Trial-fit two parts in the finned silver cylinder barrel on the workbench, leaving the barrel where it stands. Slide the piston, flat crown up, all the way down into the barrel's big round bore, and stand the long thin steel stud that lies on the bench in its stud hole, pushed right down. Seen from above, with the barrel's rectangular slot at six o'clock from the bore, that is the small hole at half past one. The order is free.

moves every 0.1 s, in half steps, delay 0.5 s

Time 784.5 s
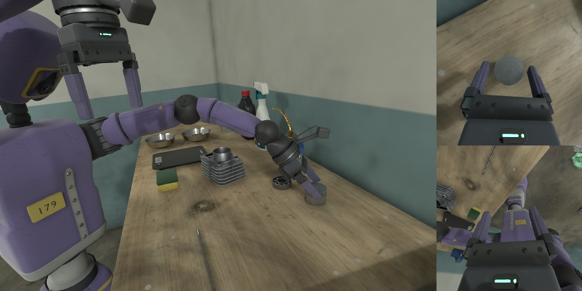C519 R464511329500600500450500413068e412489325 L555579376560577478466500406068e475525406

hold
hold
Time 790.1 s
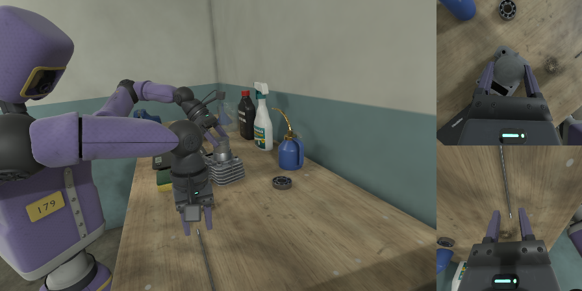C519 R483575343500600500404500473032e432517320 L498556417557576468450501413051e419513454

L496498498500522500500
L496500498502514499500
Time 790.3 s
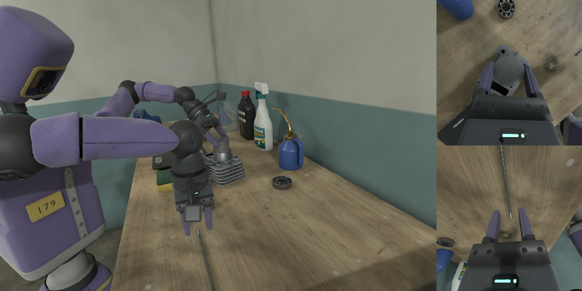C519 R483575343500600500404500473032e432517320 L498557417552577465444500417051e421515455

L496502498
L496500500
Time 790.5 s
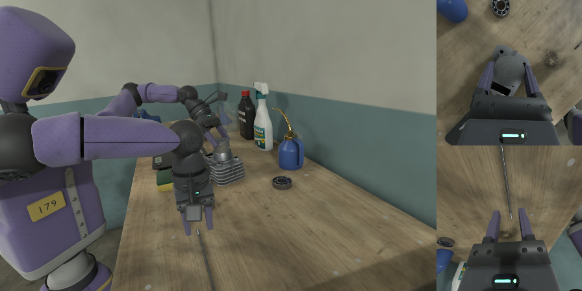C519 R483575343500600500404500473032e432517320 L498557417550578462439500421051e421516455

hold
hold
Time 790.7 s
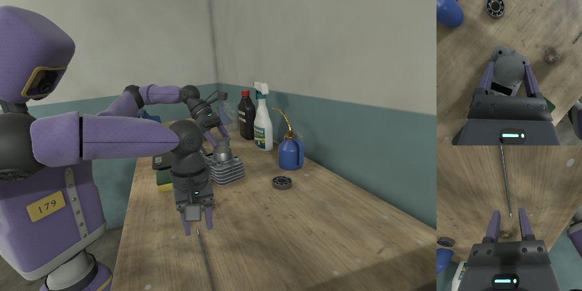C519 R483575343500600500404500473032e432517320 L498557417545578456431500428051e423519456

hold
R496520500 L497504499
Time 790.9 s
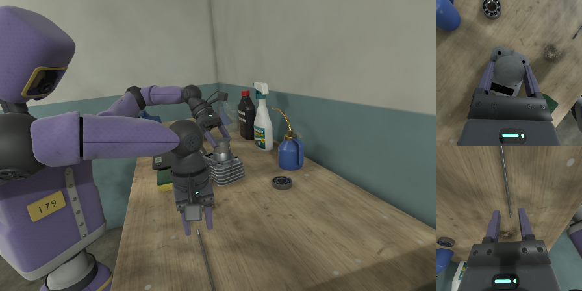C519 R483575343500600500404500473032e432517320 L498557417545578456430500429051e423520456

R496538500500502500500e510536497 L496510498
R497538499 L496514498
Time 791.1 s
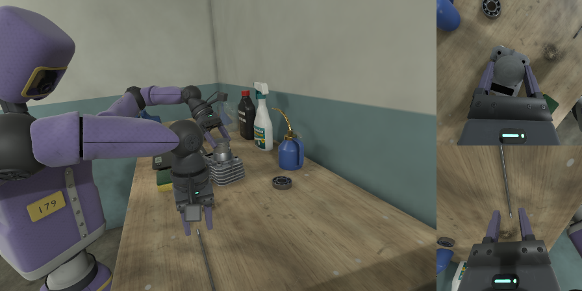C519 R483575343500600500404500473032e432517320 L498557417545578456430500429051e423520456

R497530499 L496512500
R496526500501500497500 L496506500
R495522499
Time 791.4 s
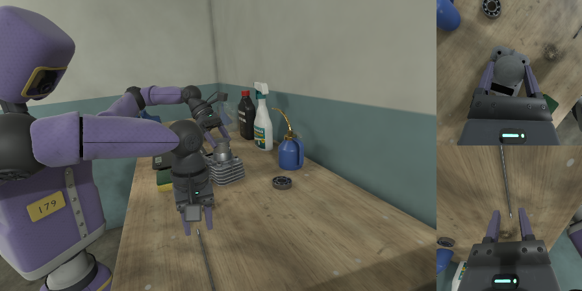C519 R483575343500600500404500473032e433518320 L498557417545578456430500429051e423520456

R496512498
hold
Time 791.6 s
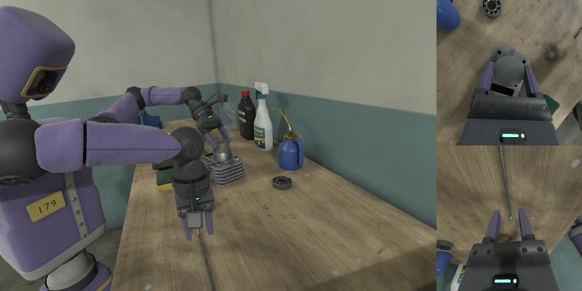C519 R483579343500600500403499474032e433520319 L498558417545578456430500429051e423520456

hold
hold
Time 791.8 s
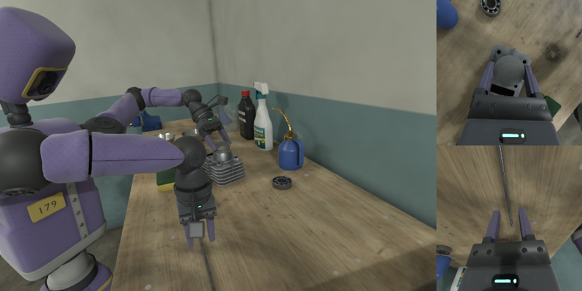C519 R484583343499600500403499474032e434523319 L498560417545578456430500429051e423520456

R495498499500500500468 L497498499500500500517
hold
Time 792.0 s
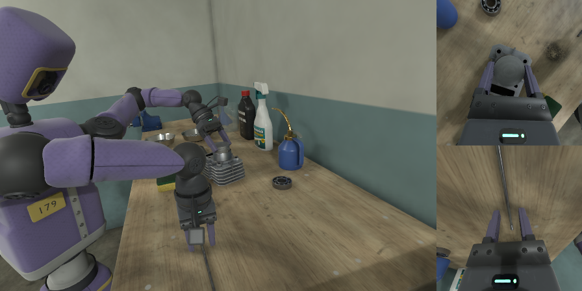C519 R483585343500600500403500474032e434524318 L498560417545578456430500429051e423520456

hold
hold
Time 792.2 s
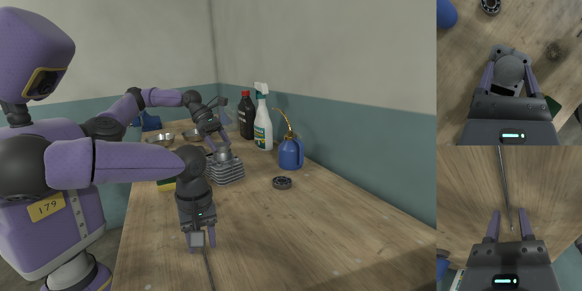C519 R484586343500600500403500474032e434524318 L498560417545578456430500429051e423520456

hold
hold
hold
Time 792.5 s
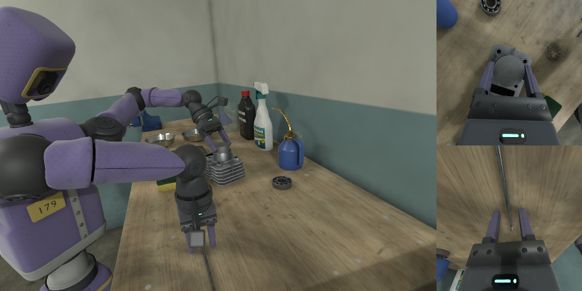C519 R484586343500600500403500474028e434524318 L498560417545578456430500429053e423520456

hold
hold
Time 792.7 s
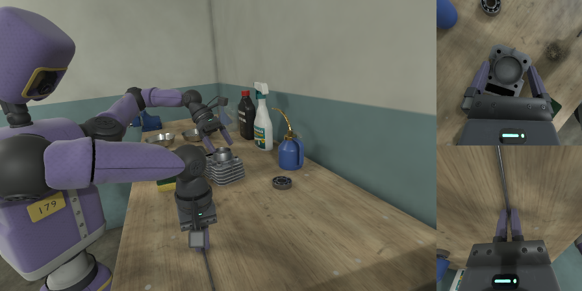C519 R484586343500600500403500474006e434524318 L498560417545578456430500429068e423520456

R496474505502502499500 L496476500
R496448509508504498500 L494454501
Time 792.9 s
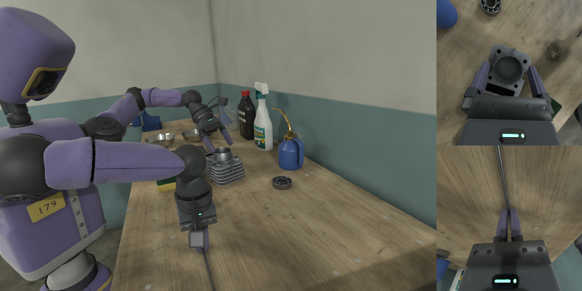C519 R484586343500600500403500474005e434524318 L498560417545578456430500429068e423520456

R498434520519508496500 L479444508502500503500
R500426532526512494500 L464444514507500508500
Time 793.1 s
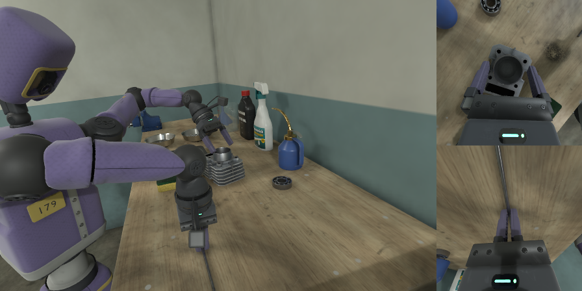C519 R484586343500600500403500474005e434524318 L498560417545578456430500429068e423520456

R503426537531514493500 L452450521511500510500
R504428539533516492500 L445456525512500512500
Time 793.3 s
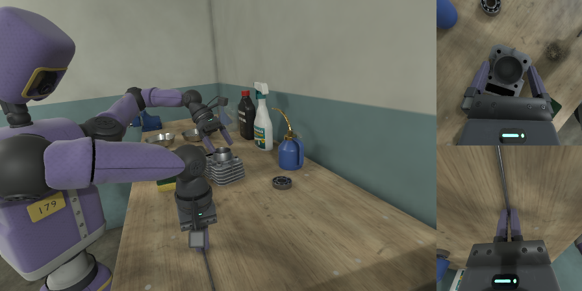C519 R484585343500600500403500474005e434523318 L498560417545578456430500429068e423520456

R503432540534516491500 L451464524511502510500
R503434540534516491500 L462474518510502508500
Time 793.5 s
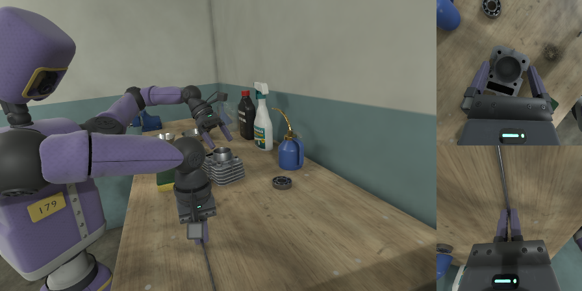C519 R484579345501600505403502476005e433520317 L497554417545578456430500429068e421519456

R504436539534516491500 L477486509
R504438539533516492500
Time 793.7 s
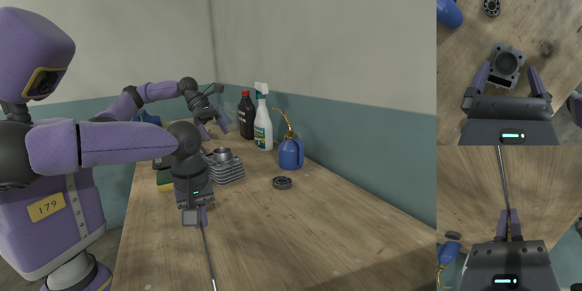C519 R484573348503599512402506480005e432518316 L494549419543580458430500429068e420518456

R504440539533514492500e494488497
R504442539534514491500
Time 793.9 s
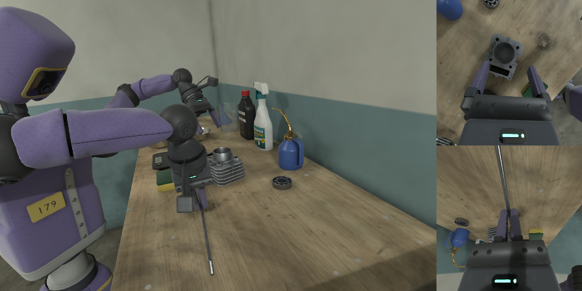C519 R485565352507597524401510487005e431516315 L488545421539584462430500429068e416516455

R503444537534516491500
R503446537533516492500
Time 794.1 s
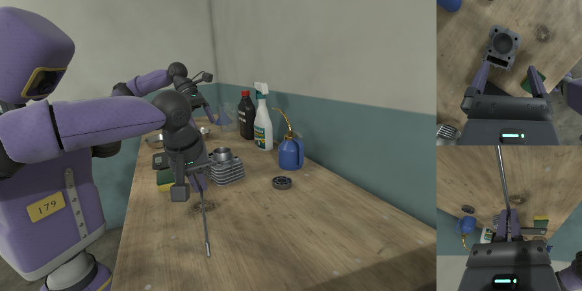C519 R486556358513591539401515497005e429514313 L484541424536586465429500429068e414515455

R503450537533516492500
R505452536534516491500
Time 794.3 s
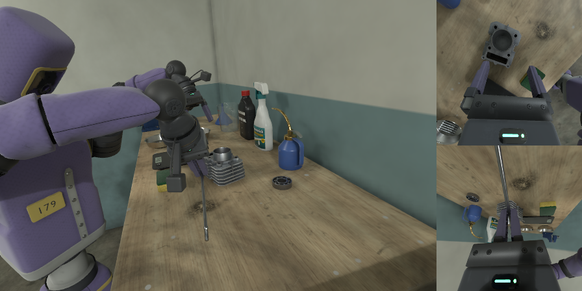C519 R487549362518586549402518505005e428512312 L484541424536586465429500429068e414515455

R504456535534514491500
R502460536533514492500
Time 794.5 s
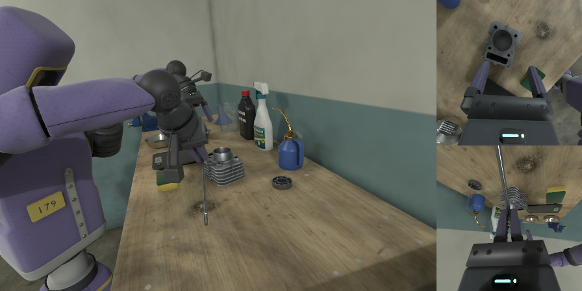C519 R488543367524578558403520513005e427511310 L484541424536587465429500429068e414515455

R504464535533516492500
R504466535533516492500
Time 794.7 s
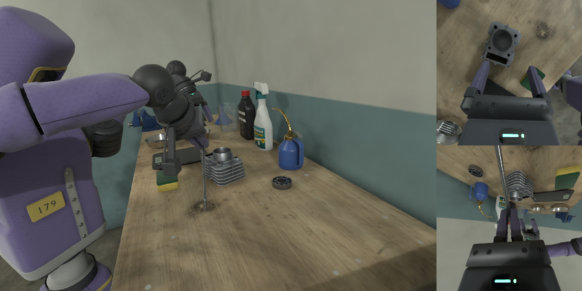C519 R488539370528572564404520519005e427511310 L484541424536587465429500429068e414515455

R504470535533516492500
R504474535534516491500
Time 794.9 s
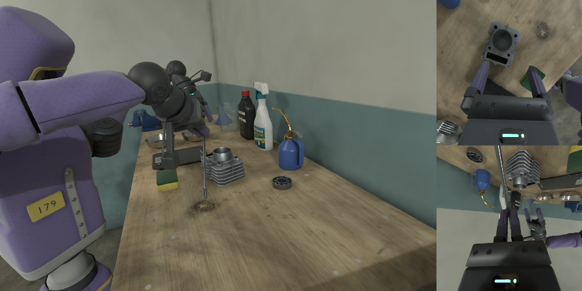C519 R489533374534562571406520528005e427511309 L484541424536587465429500429068e414515455

R503478533534516491500
R503482533532514491500
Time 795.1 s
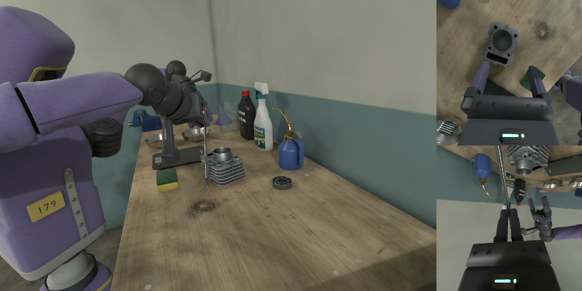C519 R490528379541549577409518537005e426511308 L484541424536587465429500429068e414515455

R503486533532514491500
R503490533533516492500
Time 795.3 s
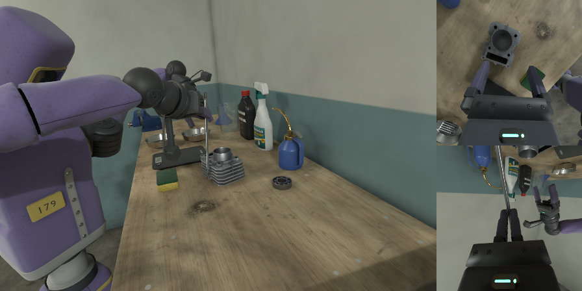C519 R491525382545541579411516543005e426511308 L484541424536587465429500429068e414515455

R502500547525512495500
R500510563516508495500
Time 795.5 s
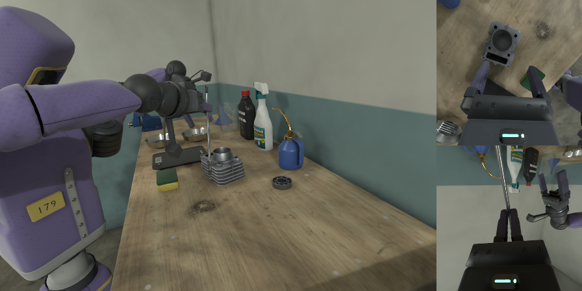C519 R492522387553526581415511552005e427510310 L484541424536587465429500429068e414515455

R499520561
R495528547
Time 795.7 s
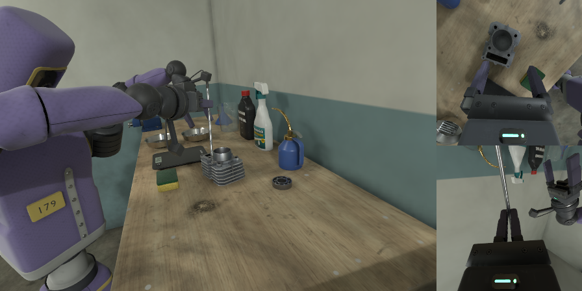C519 R493520391558515580418507557005e427509312 L484541424536587465429500429068e414515455

R495530526
R496530509
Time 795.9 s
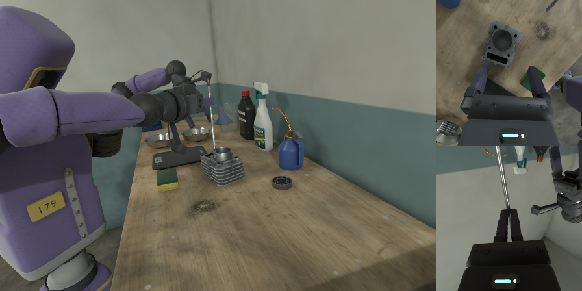C519 R494520395562504578422502562005e428509318 L484541424536587465429500429068e414515455

R497518502
hold
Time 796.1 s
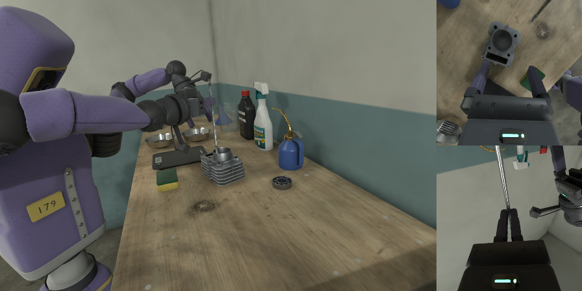C519 R494521401564500577423500564005e429509321 L484541424536587465429500429068e414515455

hold
hold
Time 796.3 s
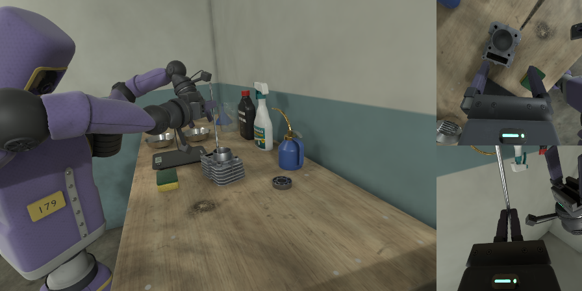C519 R494525407564500577423500564005e431511327 L484541424536587465429500429068e414515455

R495504499
R494510497
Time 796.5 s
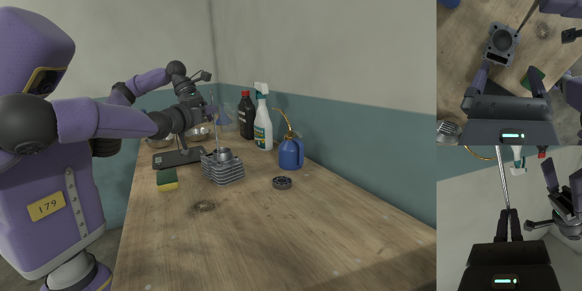C519 R494528408564500577423500564005e431513328 L484541424536587465429500429068e414514455

R495510499
R495510499
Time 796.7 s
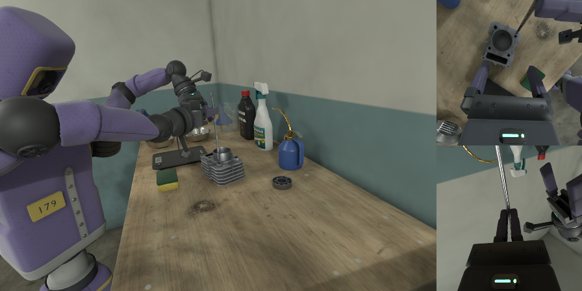C519 R494529408564500577423500564005e431513328 L484541424536587465429500429068e414515455

R495512499
R496510498
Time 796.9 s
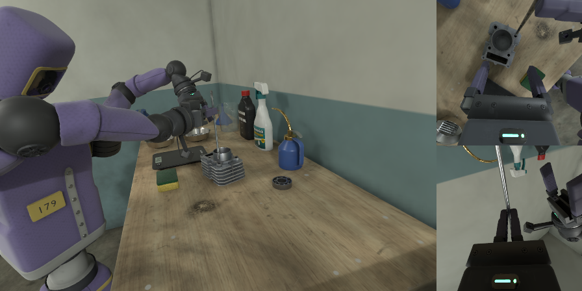C519 R494529408564500577423500564005e431513328 L484541424536586465429500429068e414515455

R497506499
hold
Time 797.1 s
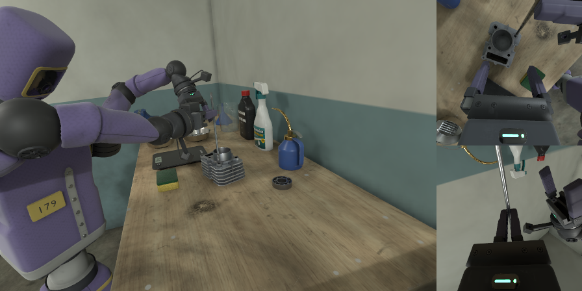C519 R494530408564500577423500564005e432514328 L484541424536587465429500429068e414515455

hold
hold
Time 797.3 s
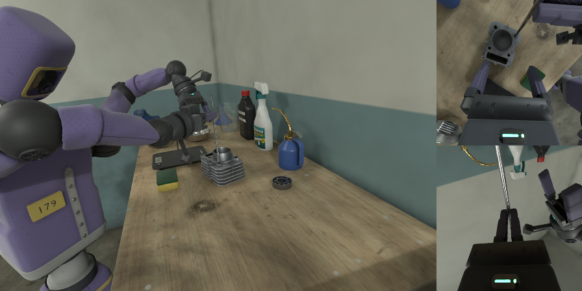C519 R494532408564500577423500564005e432514328 L484541424536587465429500429068e414515455

R495518499
R495540499
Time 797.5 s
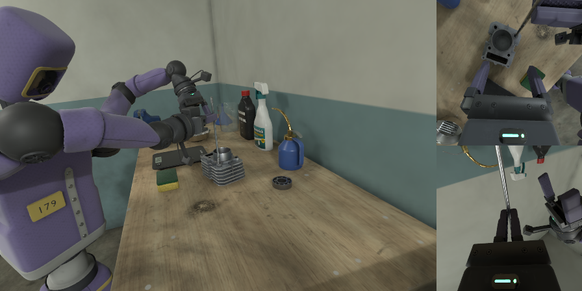C519 R494533408564500577423500564005e432515328 L484541424536587465429500429068e414515455

R496550500
R496550500e513550499
R496544500e513558495
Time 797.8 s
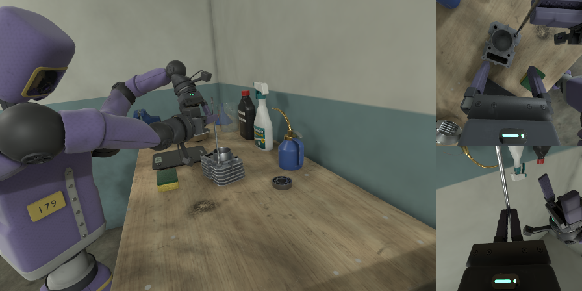C519 R494533408564500577423500564005e432515328 L484541424536587465429500429068e414515455

R496536498e510550494
R496526498e505540497
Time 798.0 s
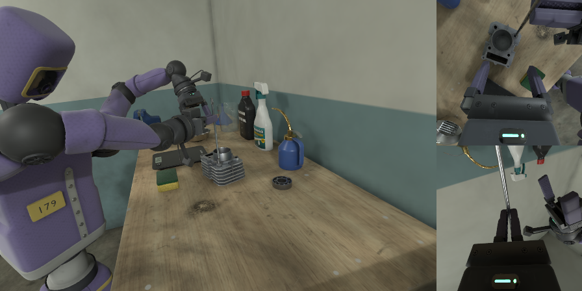C519 R494536408564500577423500564005e433518327 L484541424536586465429500429068e414515455

R495520499e504534500
Re502516503
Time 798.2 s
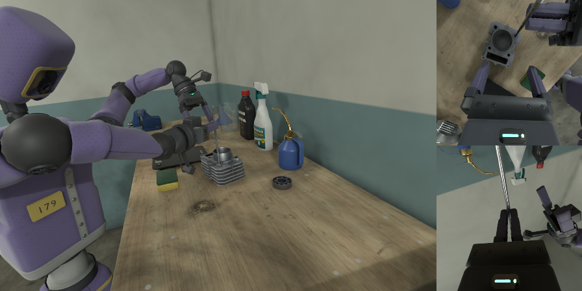C519 R494540408564500577423500564005e434520328 L484541424536587465429500429068e414515455

hold
R497502499
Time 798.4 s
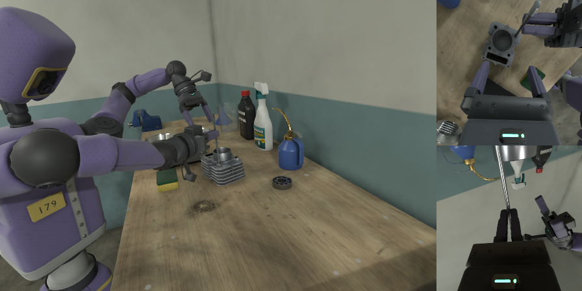C519 R494546408564500576424500564005e435526327 L484541424536586465429500429068e414515455

hold
R497502499500500500527
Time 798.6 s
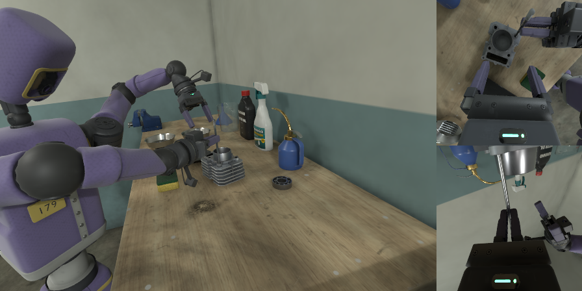C519 R494550408564500577423500564005e436532326 L484541424536586465429500429068e414515455

hold
R496502500
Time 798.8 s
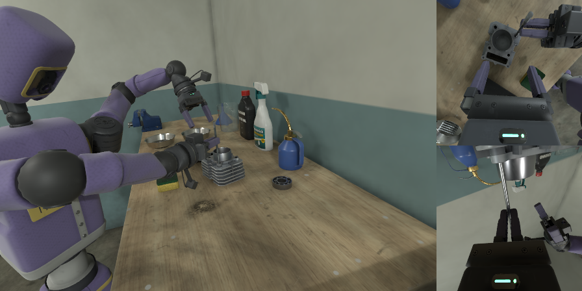C519 R494550408564499576424501564005e436532326 L483541424536587465429500429068e414514455

hold
hold
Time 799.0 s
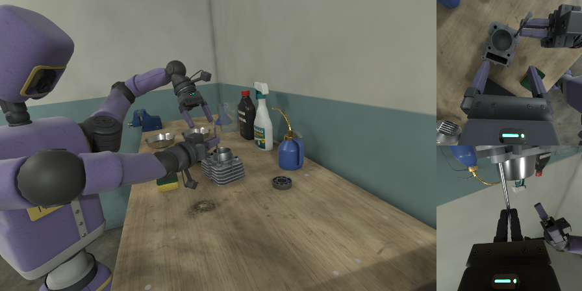C519 R494550408564499576424500564005e436532326 L483541424536586465429500429068e414514455

hold
R493496495
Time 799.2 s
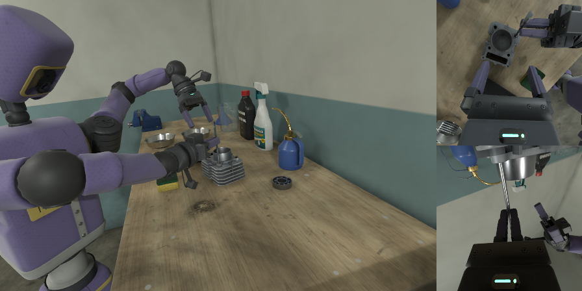C519 R494550408564499576424500565005e436532326 L483541424536586465429500429068e414514455

R482494481
R468490465
